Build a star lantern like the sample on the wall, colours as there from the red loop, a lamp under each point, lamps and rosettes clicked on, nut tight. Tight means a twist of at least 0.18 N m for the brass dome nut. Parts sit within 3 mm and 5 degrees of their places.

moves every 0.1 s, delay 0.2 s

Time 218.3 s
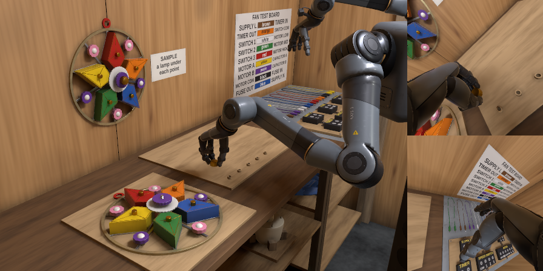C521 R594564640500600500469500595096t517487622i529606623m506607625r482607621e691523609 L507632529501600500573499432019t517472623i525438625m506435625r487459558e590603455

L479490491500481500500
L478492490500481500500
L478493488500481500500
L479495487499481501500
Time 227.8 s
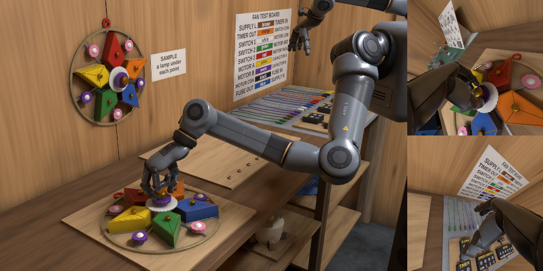C521 R594564640500600500469500595096t517487622i529606623m506607625r482607621e691523609 L471627470500600500588500548032t517478624i526429625m506430625r487460566e575602457

L500500502498466500500t500497500i499506500m500506500
L500501501t501498499i500502499m500501499
L501501500499498499500t501494498i500503499m500503498
L501500501500502500500t501489497i500504499m500504498r500500497
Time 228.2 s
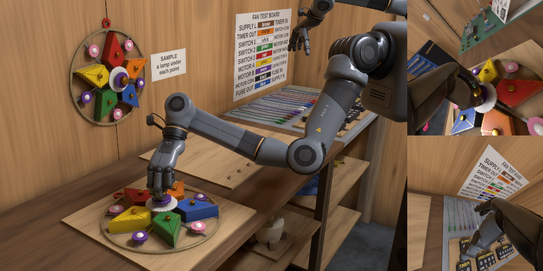C521 R593564640500600500469500595096t517487622i529606623m506607625r482607621e691523609 L470628471499600499528501596022t516473624i525434625m506435625r487460566e562605474

L500500501500521500500t501490498e515499481
L500500500500542499500r500500497
L502499500500552499500r500500497
L502499500500554500500t501490498i500505499m500504499r500500497e536486458
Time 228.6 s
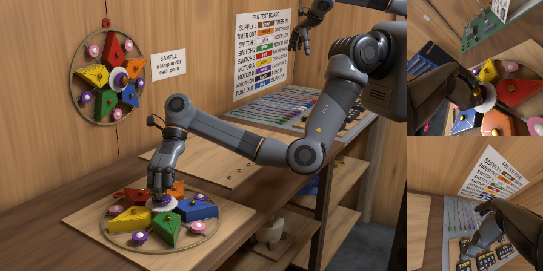C521 R593564640500600500469500595096t517487622i529606623m506607625r482607621e691523609 L470628471500600498538502592020t517472623i525435625m506436624r487460564e564605471

L501500500500556500500t500490498i499507498m500505499r500500497
L501500500500555499500t500490497m500505498r500500497
L501500500501555499500
L502500500501555499500r500499498
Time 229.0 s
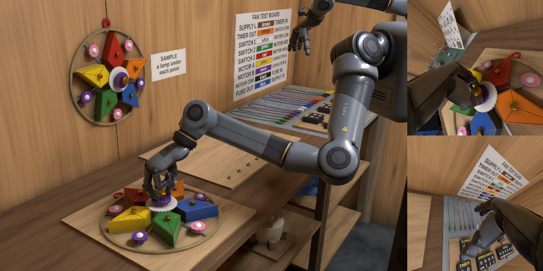C521 R594564640500600500469500595096t517487622i529606623m506607625r482607621e691523609 L471628471500600498593501537019t517471624i525434625m506437624r487460561e578600453

L502500499501555499500
L502500498501555499500
L501500498500555499500r500499499e472475493
L500499499501554499500
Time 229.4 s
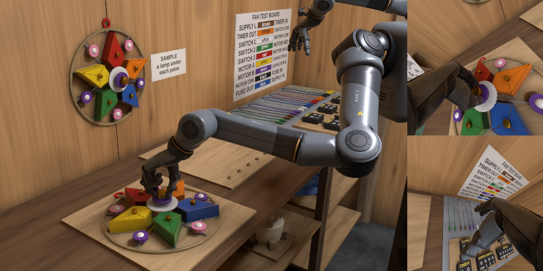C521 R594564640500600500469500595096t517487622i529606623m506607625r482607621e691523609 L472628471501600497591498458019t517471623i525434625m506437624r487459558e579585439

L500499500501555499500
L500499500501555499500
L500499499500555499500
L500499499500556499500
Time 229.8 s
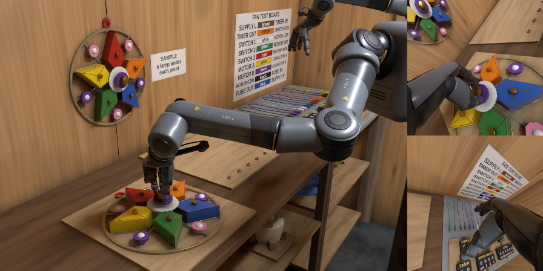C521 R594564640500600500469500595096t517487622i529606623m506607625r482607621e691523609 L472628470500600497531498405019t516471623i525434625m506437624r487458557e564576440

L500500500500554498500
L500500500499555498500e454476539
L499499500499555499500e461472538
L499498499499554500500e472477531
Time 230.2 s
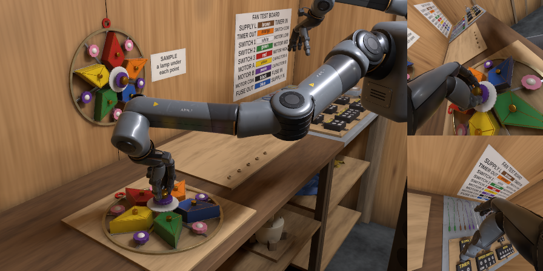C521 R594564640500600500469500595096t517487622i529606623m506607625r482607621e691523609 L472628470499600499461499408019t516471623i525434625m506437624r487458557e543569454

L499498498499554500500e482482522
L499498499499552499500e489484513
L500498499499534499500
hold
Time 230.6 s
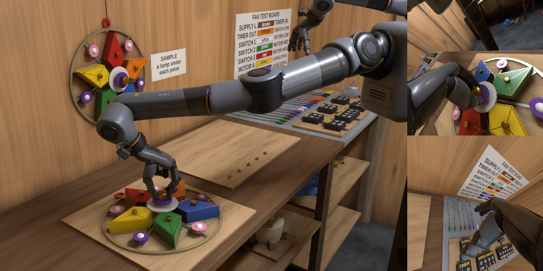C521 R593564640500600500469500595096t517487622i529606623m506607625r482607621e691523609 L471628470499600499403499476019t516471623i525435625m506437624r487458557e531559467

hold
L500499500
Li499508498m500503499r500499499
hold
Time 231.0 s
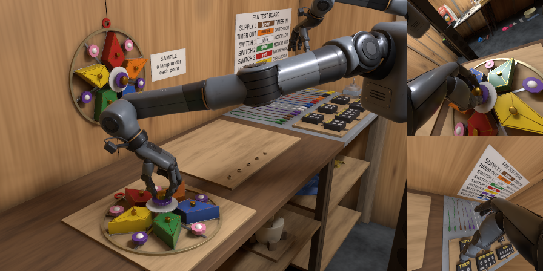C521 R593564640500600500469500595096t517487622i529606623m506607625r482607621e691523609 L471628469500600498400500505019t516471623i525435625m506437624r487458557e530557468

hold
hold
L500498500
L500497500
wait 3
Lt501492498i500506498m500503499
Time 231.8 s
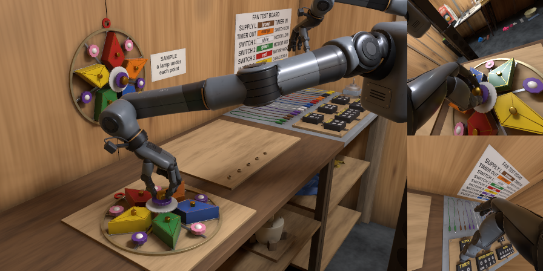C521 R593564640500600500469500595096t517487622i529606623m506607625r482607621e691523609 L471628469500600498400500505019t516471623i525435625m506437624r486457556e530557468

L501497501t500497500i500502500m500501500
L501495501t500501500i500499500m500499500
L500495500500497500500t500501500i500499500
L501498499500478501500t500502500i500498500m500498500
L501501499500457501500t500502500i500498500m500497500
L501502498500447500500t500504500i500496500m500495500e509498486
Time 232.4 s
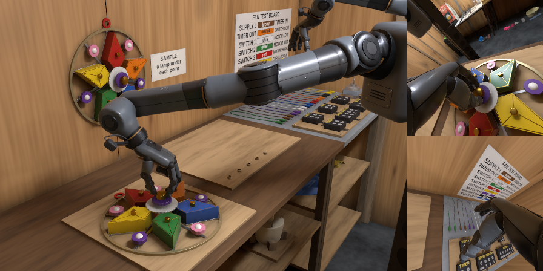C521 R594564640500600500469500595096t517487622i529606623m506607625r482607621e691523609 L471627470500600498400500499022t516473623i525433625m506436624r486457556e530556468

L501501498501446500500t500504500
L501500498501446501500t500502500m500497500r500501502
L502499499501446501500m500498500r500501505
L502498499501445501500t501500500r500503506e544502452
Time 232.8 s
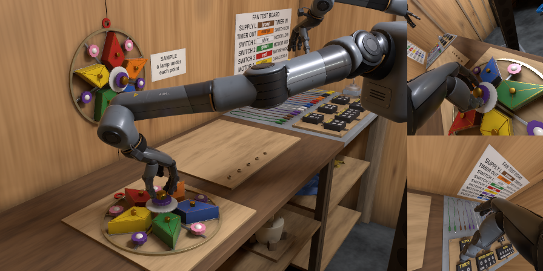C521 R593564640500600500469500595096t517487622i529606623m506607625r482607621e691523609 L471627469500600498429498430030t516477623i526429625m506431624r486457556e533556462

L501498499500445501500r500502506e554519456
L500499499500445502500i500501499r500501505e559533465
L500499500501445502500r500500504e561541477
L501499500500446502500e555548492
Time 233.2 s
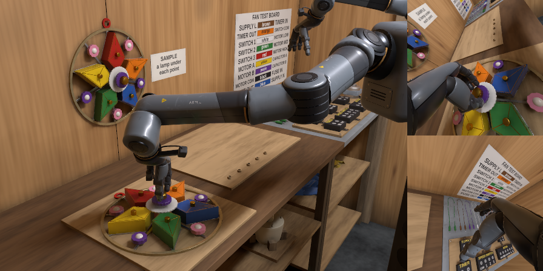C521 R594564640500600500469500595096t517487622i529606623m506607625r482607621e691523609 L472627469501600497503497400031t517477623i526429625m506430624r487460563e550558442

L501500501500446502500e548553506
L500500502500445502500e539544511
L499500502500445502500
L499499503500446502500e517534519
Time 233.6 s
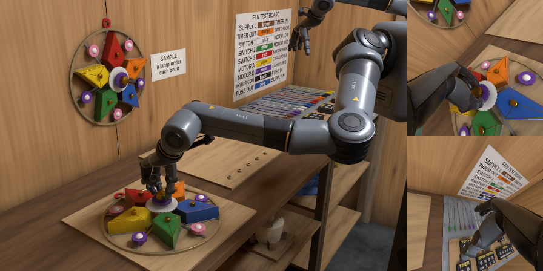C521 R594564640500600500469500595096t517487622i529606623m506607625r482607621e691523609 L472627469501600498575498434031t517477623i526430624m506430624r487460566e573577436

L500500503499445502500
L500501503499446502500
L499500502499446502500
L499501502499445501500
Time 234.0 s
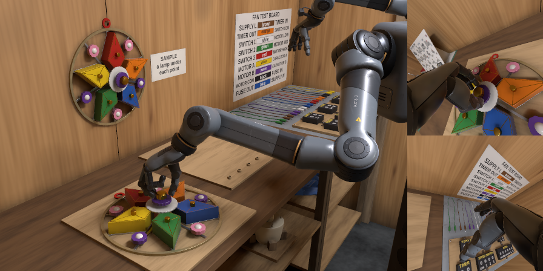C521 R594564640500600500469500595096t517487622i529606623m506607625r482607621e691523609 L471627469501600499600500510031t517477623i526430624m506430624r487460566e581592444

L499501502499445500500t500497500i500502500m500502500
L500501502499445500500t500492500i499507500m500508500e462512541
L500501502499449500500t500497500i500503500m500502500
L500501502499468500500t500496499m500501499r500500499
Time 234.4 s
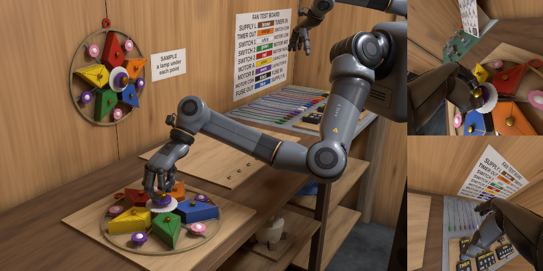C521 R594564640500600500469500595096t517487622i529606623m506607625r482607621e691523609 L471627469500600500561501579028t517476623i526431624m506431624r487460566e572603461

Lt501493498i500501499m500501499r500500497
L501500500t501491498i500503499m500504499
L501500500499504500500t500496499i500502499m500502499r500500497
L501500500499522499500t500495499i500503500m500503500r500500497
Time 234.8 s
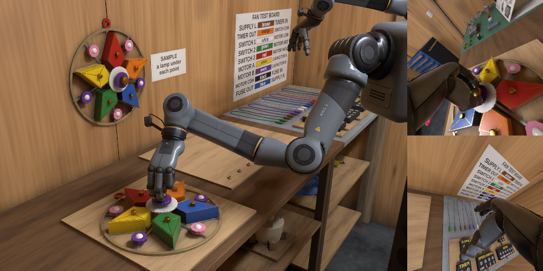C521 R593564640500600500469500595096t517487622i529606623m506607625r482607621e691523609 L471628470499600499526501596021t517471623i525433624m506433624r487460564e562605472

L501500500500543499500t500494499e531494464
L501500500500553499500r500500497
L501500500500554500500t500493498i500503499m500503498
L501500500501554500500t500492498i500504499m500504498r500499497
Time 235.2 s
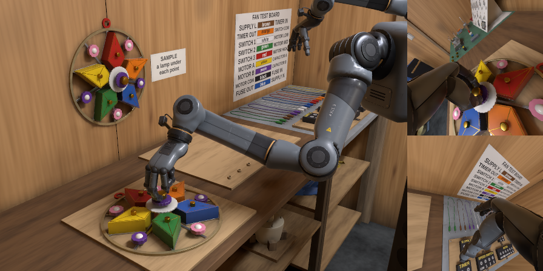C521 R594564640500600500469500595096t517487622i529606623m506607625r482607621e691523609 L471628470500600498564502577020t517471623i525434624m506434625r487460561e569604464

L501500500501555499500e523472462
L501500500500555499500
L501500500501555500500r500499499
L501500499501555499500
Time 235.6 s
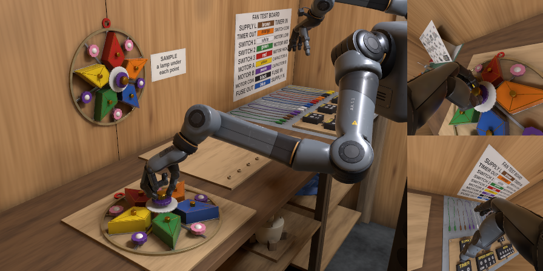C521 R594564640500600500469500595096t517487622i529606623m506607625r482607621e691523609 L472628470501600498599500516020t517470623i525434624m506434624r487459558e580595448

L501500499501555499500e480467484
L500500499501555499500r500499499e471486500
L500500500501554499500e462497512
L500500501501555499500
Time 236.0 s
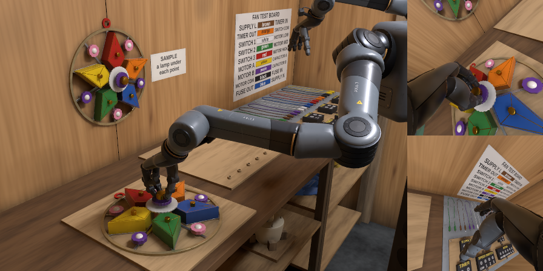C521 R594564640500600500469500595096t517487622i529606623m506607625r482607621e691523609 L472628469500600497573498431020t517470623i525434624m506434624r487458557e577579436

L500500501501555499500
L500499501500555498500
L500499501500555498500e446476529
L500500501500555499500
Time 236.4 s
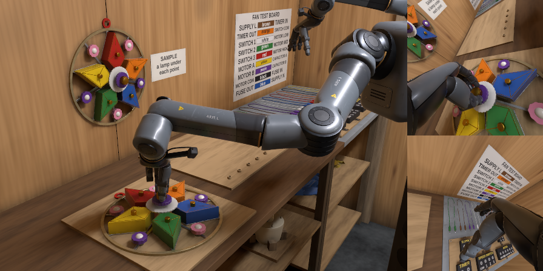C521 R593564640500600500469500595096t517487622i529606623m506607625r482607621e691523609 L472628469499600498499498400020t517471623i525435624m506434624r486457556e559576443

L500500502499555499500e455474537
L499499501499554499500e461472538
L499498500499554499500e470477534
L499498500499555499500e482484524
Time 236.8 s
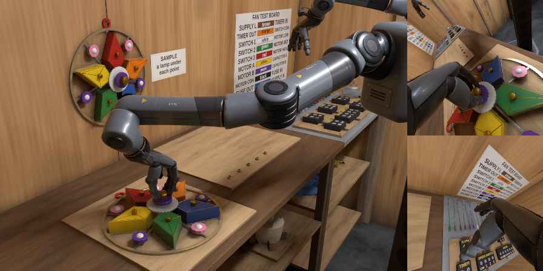C521 R593564640500600500469500595096t517487622i529606623m506607625r482607621e691523609 L472628469499600499426499433020t517471623i525435624m506435623r486457556e539566457

L499498500499551499500e491485512
L499498500499532500500
L500498500499512500500
hold
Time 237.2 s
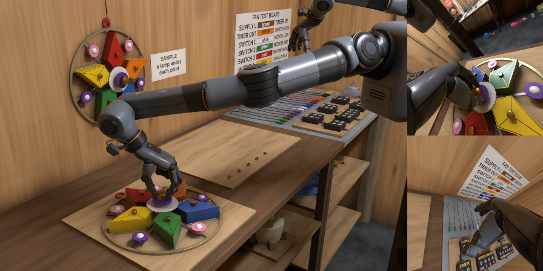C521 R593564640500600500469500595096t517487622i529606623m506607625r482607621e691523609 L471628469500600499400500501020t517471623i525434624m506434624r486457556e530557468

hold
hold
hold
hold
L501498499
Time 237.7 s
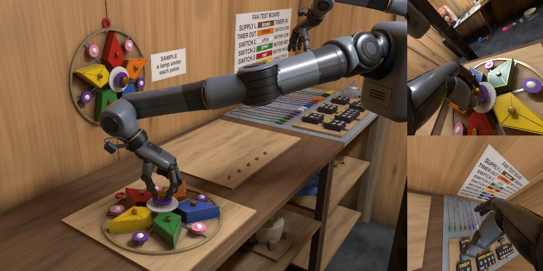C521 R593564640500600500469500595096t517487622i529606623m506607625r482607621e691523609 L471628469500600498400500506020t517471623i525434624m506434624r486457556e530557468

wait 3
Lt500496499i500502499m500502499
L500497499t500499500i500499500m500501500
L500496499t500501500m500499500
L501496500500496501500t500502500i500498500m500499500
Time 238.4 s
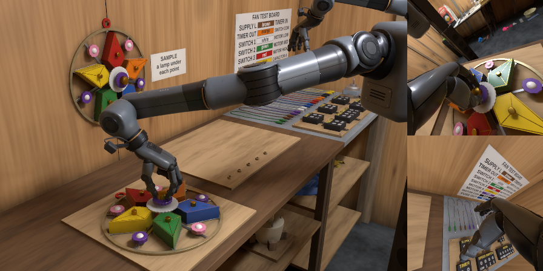C521 R593564640500600500469500595096t517487622i529606623m506607625r482607621e691523609 L471628469500600498400500505020t517471623i525434624m506434624r486457556e530557468

L501498500500477501500t500503500i500498500m500498499
L501501499500457500500t500503500i500497500m500497500
L501501499501448500500t500503500m500498500r500501504e508499486
L501501500501447501500t500503500r500502506
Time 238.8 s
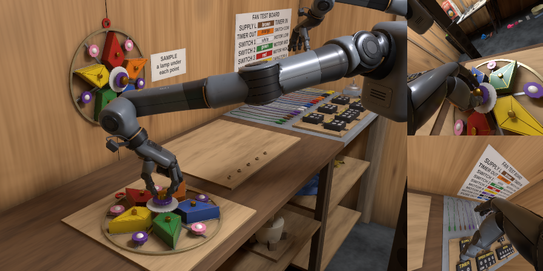C521 R594564640500600500469500595096t517487622i529606623m506607625r482607621e691523609 L471627469499600498400499491024t517473623i525432624m506432624r486457556e530556467

L502500500500446501500r500503507
L503499500500446501500i500499500r500501506
L502498500501445501500r500500504e546502452
L501498500501445501500e554519457
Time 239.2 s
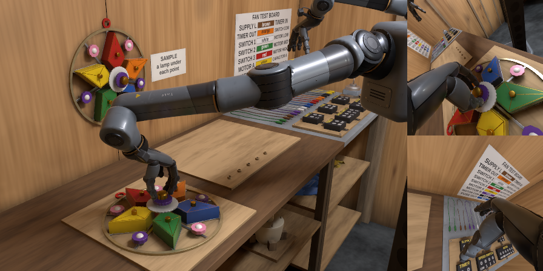C521 R593564640500600500469500595096t517487622i529606623m506607625r482607621e691523609 L472628469500600497437498423030t517476623i526430624m506430624r487460562e537555456

L500499499501446502500r500500501e559532466
L500499500500446502500r500500501e560540478
L501499500500445502500e555549492
L501499501500445502500e549553505
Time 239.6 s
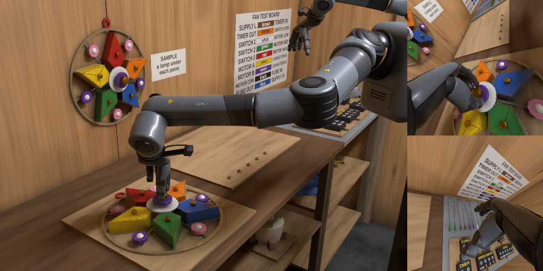C521 R594564640500600500469500595096t517487622i529606623m506607625r482607621e691523609 L472627469501600497513497401030t517477623i526429624m506430624r487460566e557561438

L500500502500445502500e539544511
L499500502500446502500
L499500503499446502500e517533519
L500500503499446502500
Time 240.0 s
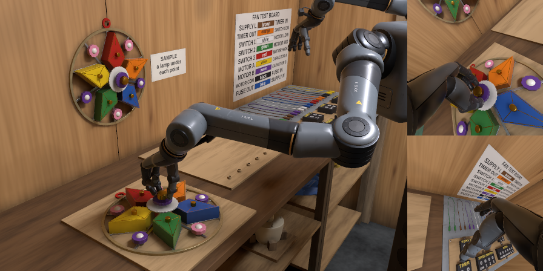C521 R594564640500600500469500595096t517487622i529606623m506607625r482607621e691523609 L472627469502600498576498435031t517477623i526429624m506430624r487460567e577581437

L500500503499446502500
L499500503499446501500
L499500502499445501500
L499500502498446501500t500498500i500502500m500502500
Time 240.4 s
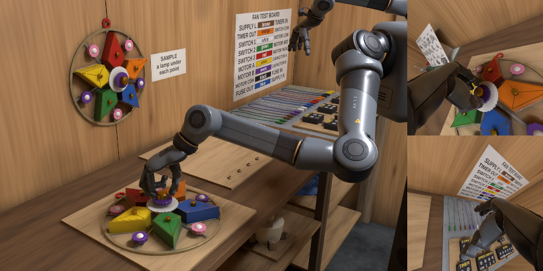C521 R594564640500600500469500595096t517487622i529606623m506607625r482607621e691523609 L472627469500600499598500520031t517477623i526429624m506430624r487460567e581595447

L500501502498445500500t500492500i499507500m500507500e462513542
L500501502499449500500t500497500i500503500m500502500
L500500502499469500500t501496500r500500499
L500500501499489500500t502493498i500500499m500500499r500500497
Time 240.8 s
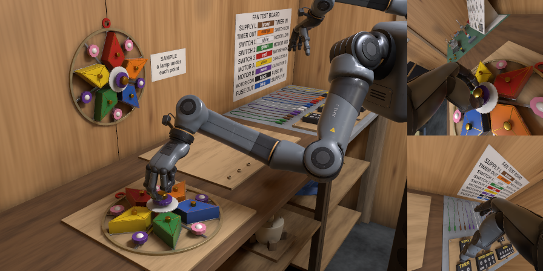C521 R594564640500600500469500595096t517487622i529606623m506607625r482607621e691523609 L471628469500600499552501585026t517475623i525432624m506432624r487460567e568604465

L500500500t501491498i500502499m500503499
L500500500499504499500t500495499i500501500m500501500r500500497
L500500500499523499500t500495499m500501500r500500497
L500500500500543499500i500501500r500500497e532494463
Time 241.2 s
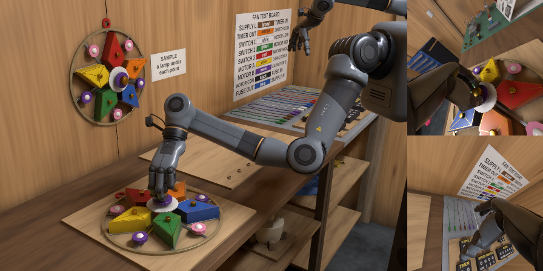C521 R594564640500600500469500595096t517487622i529606623m506607625r482607621e691523609 L471628470499600499526501597022t517472623i525433624m506434624r487460564e563605472

L502499499500553499500t501494498i500502499m500502499r500500497
L502499499500555500500t500493498m500503499r500500497
L502500499500555500500t500491498i500504500m500505499
L501499499500555500500i500504500r500499498e523472462
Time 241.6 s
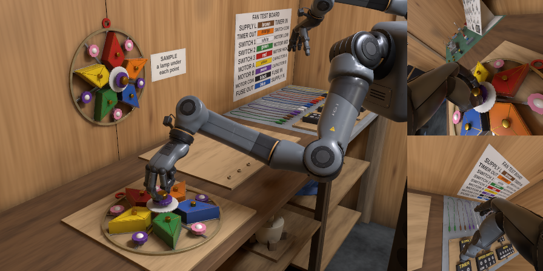C521 R594564640500600500469500595096t517487622i529606623m506607625r482607621e691523609 L471628470501600498571501570021t518471623i525434624m506433624r487460561e572602460

L501499499501555499500
L501499499501555499500t499492498m500505498r500499499
L501500498501554500500r500499499
L501500498501553500500r500499499e482468484
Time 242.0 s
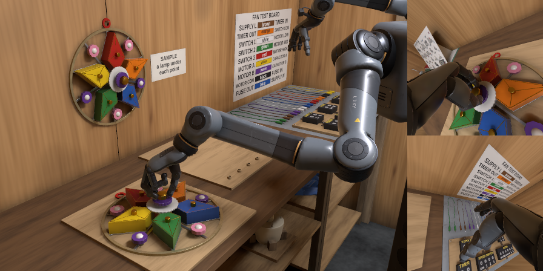C521 R594564640500600500469500595096t517487622i529606623m506607625r482607621e691523609 L472628470501600497600499496020t518471623i525434624m506434624r487459558e581591443

L500499498500553499500e472484499
L500499499501555499500e462496511
L499499500501556499500
L499499501501555499500
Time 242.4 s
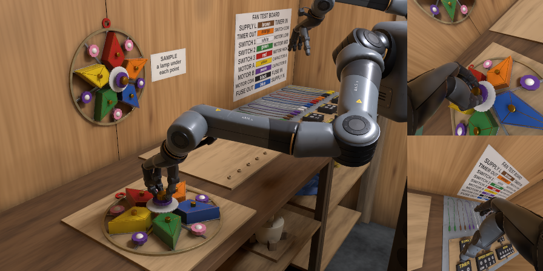C521 R594564640500600500469500595096t517487622i529606623m506607625r482607621e691523609 L473628469501600497567497426020t517470623i525434624m506434624r487458557e574578437

L499499501501556499500
L499499501501556499500e447477529
L499499502500555499500
L499499502500556499500e455475538
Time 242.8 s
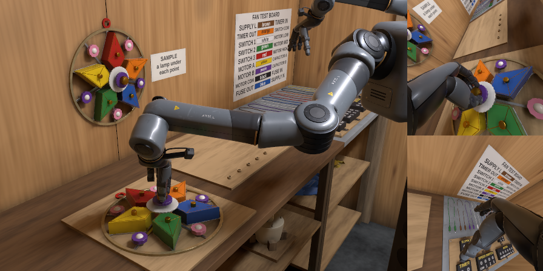C521 R594564640500600500469500595096t517487622i529606623m506607625r482607621e691523609 L472628469500600498491498400020t517471623i525434624m506434624r486458557e554573445

L499499502500556499500e460471538
L499498501500555499500e470476534
L499498501500555500500e481484523
L499498501500553500500e489484511
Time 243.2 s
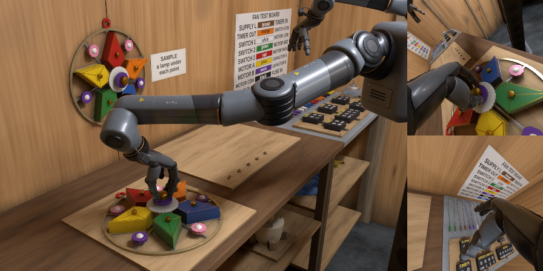C521 R593564640500600500469500595096t517487622i529606623m506607625r482607621e691523609 L472628469500600498421499438020t517471623i525435624m506435624r486458557e535563461

L500498501500535499500
L501498501500514499500
hold
L500499500t500495499i500502499m500503499
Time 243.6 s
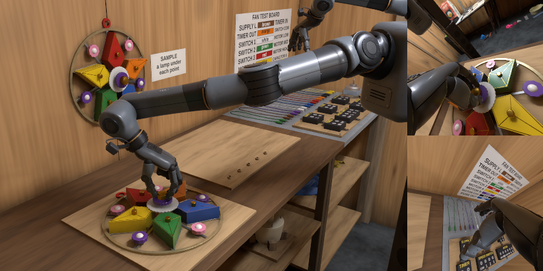C521 R594564640500600500469500595096t517487622i529606623m506607625r482607621e691523609 L471628469500600498400500503020t517471623i525434624m506434624r486458557e530556467

hold
Lm500504499
Lt500496499i500501500m500503499
L500498500t500498500m500501500
